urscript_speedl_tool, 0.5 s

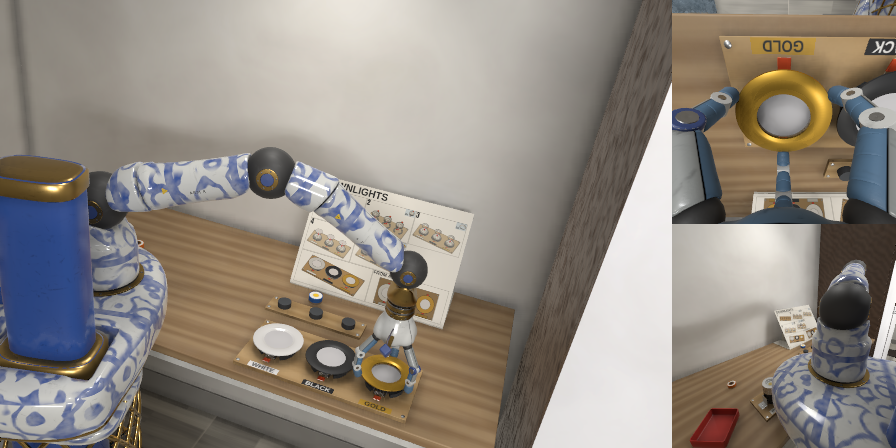R 221 853 1023, 0 100 0, -66 0 75, 109, tips 0 -63 147, 55 30 147, -54 30 147. Base. Camera 899, 6 45 89, 99 -13 0

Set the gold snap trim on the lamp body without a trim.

speedl(in_tool([0.000, 0.000, 0.006, 0.00, 0.00, 0.00]), a=5)
rq_move(86)
set_thumb([0.000, 0.000, 0.000])
set_index([0.000, 0.000, 0.000])
set_middle([0.000, 0.000, 0.000])
set_base([0.000, 0.000, 0.000])
